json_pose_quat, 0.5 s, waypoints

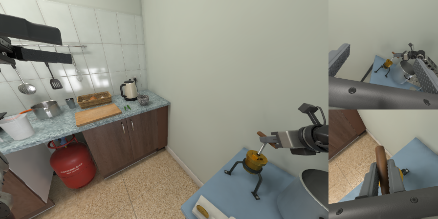R 569 -195 261, 62 34 -71, 47 -88 0, 16. L 256 306 560, 82 -54 -17, -48 -82 29, 110. Base. Camera 124 37 558, 81 36 -47, 40 -91 0
{"right": {"position": [0.569, -0.195, 0.261], "rotation": [0.094, -0.896, -0.225, -0.372], "gripper": 0.016}, "left": {"position": [0.256, 0.306, 0.560], "rotation": [0.276, 0.756, -0.108, 0.584], "gripper": 0.110}, "base": [0.000, 0.000, 0.000]}

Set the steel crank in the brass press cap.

{"right": {"position": [0.570, -0.195, 0.252], "rotation": [0.093, -0.895, -0.226, -0.373], "gripper": 0.012}, "left": {"position": [0.255, 0.307, 0.561]}}
